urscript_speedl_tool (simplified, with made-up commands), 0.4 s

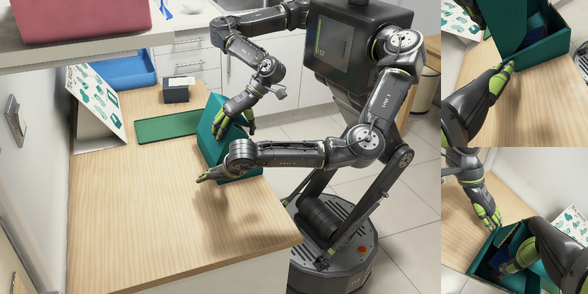R 27 636 946, -9 100 -2, -93 -9 -35, 96, tips 18 -7 123, 21 106 124, 4 106 125, -13 107 122, -28 102 104. L 2 754 804, 7 99 -8, 58 -10 -80, 28, tips 55 -104 74, 27 -141 98, 4 -153 102, -17 -145 97, -40 -123 85. Base. Camera 1589, -2 59 81, 100 3 0

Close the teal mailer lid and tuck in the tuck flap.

right: speedl(in_tool([0.000, -0.049, -0.100, 0.02, 0.00, 0.06]), a=5)
right: rq_move(0)
right: set_thumb([-0.007, -0.009, 0.002])
right: set_index([0.000, 0.000, 0.000])
right: set_middle([0.000, 0.000, 0.000])
right: set_ring([0.000, 0.000, 0.000])
right: set_little([0.000, 0.000, 0.000])
left: speedl(in_tool([0.000, 0.000, 0.000, 0.00, 0.00, 0.00]), a=5)
left: rq_move(179)
left: set_thumb([0.000, 0.000, 0.000])
left: set_index([-0.002, -0.004, -0.003])
left: set_middle([0.000, 0.000, 0.000])
left: set_ring([0.000, 0.000, 0.000])
left: set_little([0.000, 0.000, 0.000])
set_base([0.000, 0.000, 0.000])
